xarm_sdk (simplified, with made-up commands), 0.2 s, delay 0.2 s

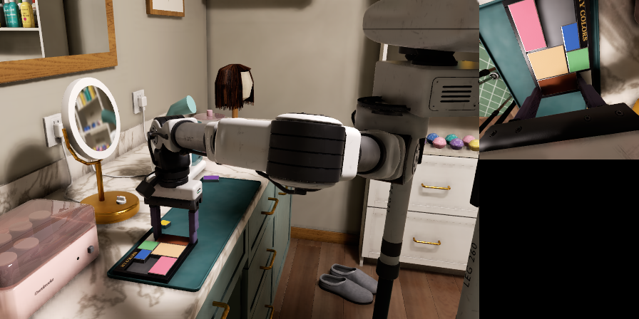R 665 -50 27, 0 0 -100, 94 -35 0, 71. Camera 612 737 444, -10 -95 -30, -99 10 1
arm.set_servo_cartesian([665.1, -49.6, 27.4, 179.9, 0.1, 69.3])
arm.set_gripper_position(545)

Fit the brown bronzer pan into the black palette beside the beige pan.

arm.set_servo_cartesian([665.1, -49.6, 27.6, 179.9, 0.1, 69.3])
arm.set_gripper_position(584)
